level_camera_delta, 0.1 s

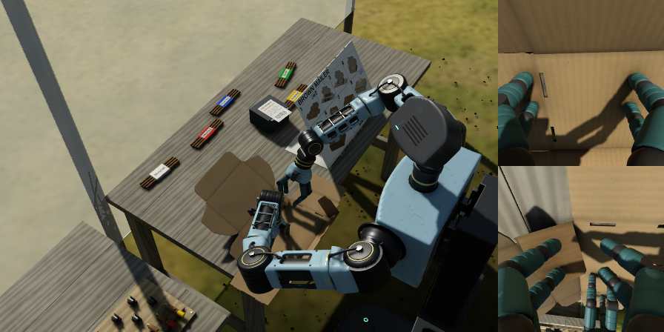R 66 1442 1140, -30 92 -25, 81 11 -57, 40, tips 19 -28 131, 19 28 131, -19 28 131, -19 -27 131. L -3 1480 979, 0 100 0, 58 0 81, 100, tips 19 58 131, 19 -58 131, -19 -58 131, -19 59 131. Base. Camera 1495, -4 75 67, 100 6 0

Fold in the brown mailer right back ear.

R500500502500500499499t500499500i500500500m500500500r500499500 L501511499500502500497t499499500i500502501m500508502r500497501 B500500500
